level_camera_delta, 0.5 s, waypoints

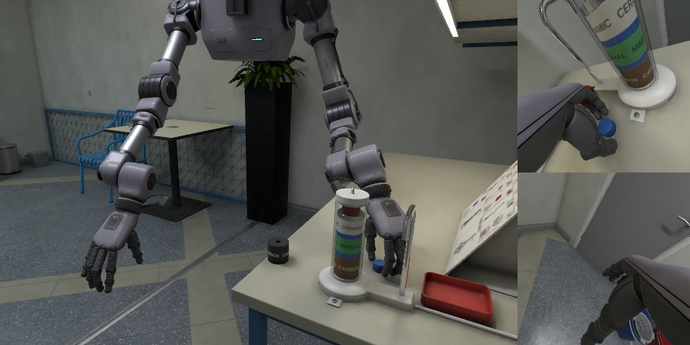R -314 440 688, 0 100 0, -33 0 -94, 96, tips 15 -12 123, 26 105 124, 5 106 125, -16 106 122, -40 102 103. L 262 388 645, 0 100 0, -27 0 96, 44, tips 15 -17 124, 23 -76 125, 5 -77 125, -11 -41 64, -27 -38 59. Base. Camera 1226, 0 28 96, 100 0 0

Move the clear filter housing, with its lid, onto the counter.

L490464496495486512514t500509500i501491500m500491500r500501502l500500500 B500500500
